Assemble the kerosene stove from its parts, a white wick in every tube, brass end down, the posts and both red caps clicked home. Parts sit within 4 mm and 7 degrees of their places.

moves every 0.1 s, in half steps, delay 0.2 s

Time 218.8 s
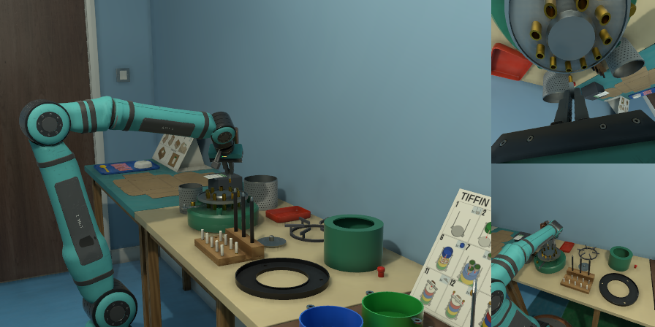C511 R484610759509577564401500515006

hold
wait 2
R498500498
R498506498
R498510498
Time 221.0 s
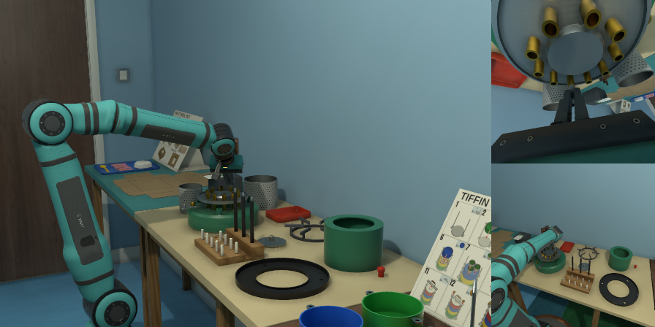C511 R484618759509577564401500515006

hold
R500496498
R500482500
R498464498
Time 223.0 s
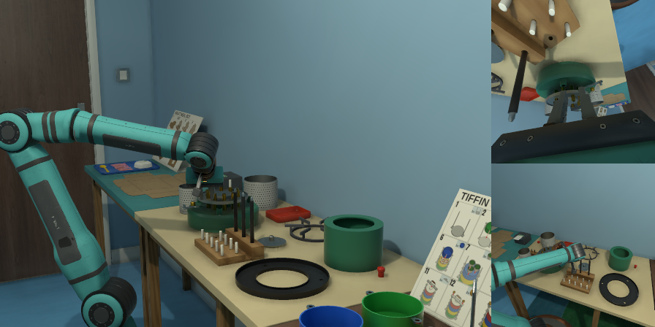C511 R467618698499576565400501498021

R489564466
R493548482498498500500
R496526492
hold
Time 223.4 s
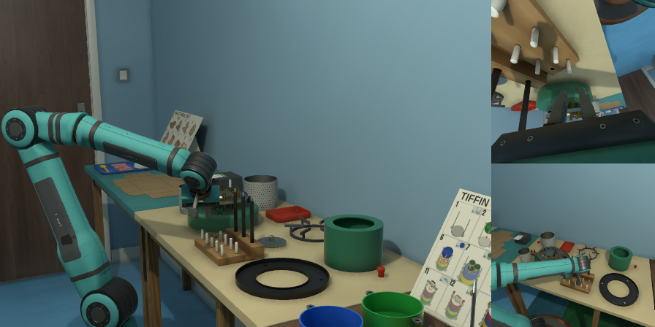C511 R464629689497576565400500495021

hold
hold
R500512498
R500524498
R500540498
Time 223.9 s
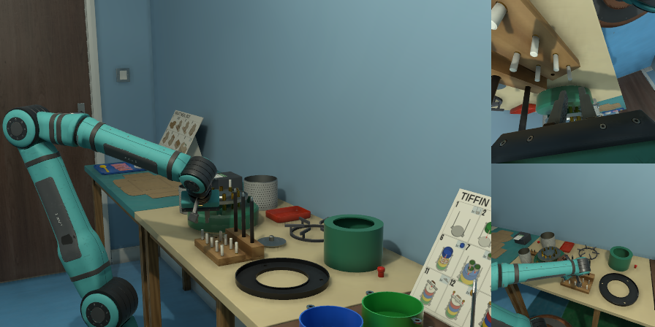C511 R464632688497576565400500495021

R500544498
R500540500
R498530500
R500518498
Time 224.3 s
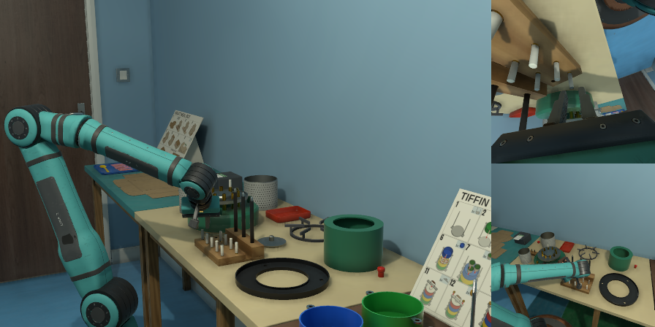C511 R464637688497576565400500495021

hold
hold
hold
R498498500500500500478
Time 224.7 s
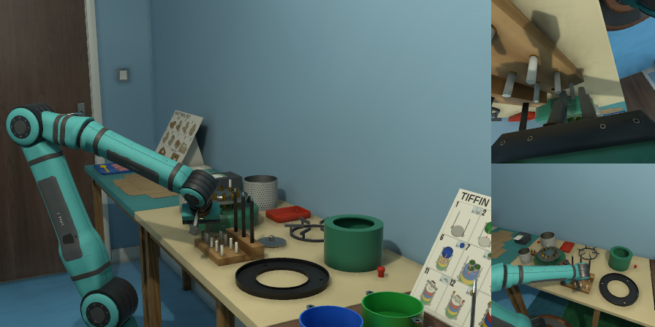C511 R464642688497576565400500495021

hold
hold
hold
R500490498
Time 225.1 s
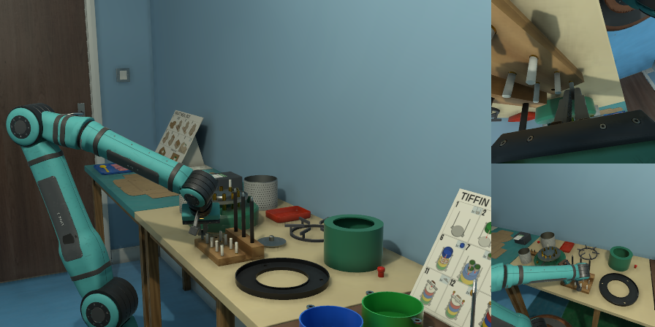C511 R464642688497576564400500495006

R500476498
R500450504
R501422514
R506406536
R510404567
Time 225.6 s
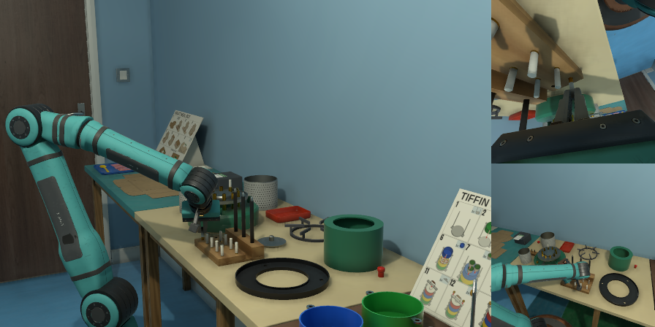C511 R464638688497576564400500495006

R515414595
R518426613
R519438623
R521446627
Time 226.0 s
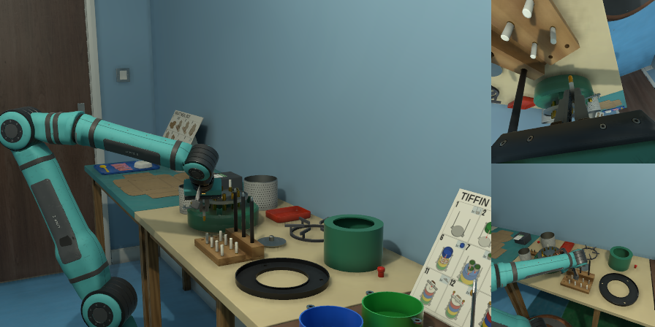C511 R465623698497577564400500495006

R523452629
R523454631
R523456631
R521458633
